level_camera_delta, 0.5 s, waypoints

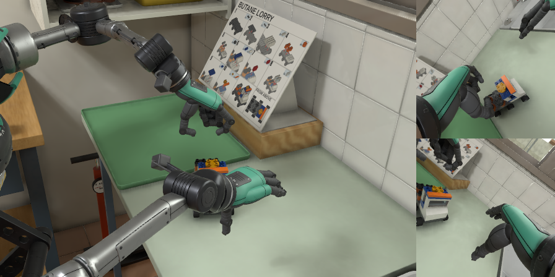R 79 535 682, 21 92 32, 68 -38 63, 96, tips 15 -12 123, 21 106 124, 4 106 125, -13 107 122, -28 104 102. L 0 496 884, 1 100 2, -100 2 -7, 27, tips 15 -18 107, 16 -76 107, 6 -44 72, -9 -41 61, -21 -40 57. Base. Camera 674, 1 49 87, 100 -1 0

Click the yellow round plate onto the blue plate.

R500500501500500500500r500500500 L454484557500500500501t500502501i500499500m500500501r499500503l500500502 B500500500
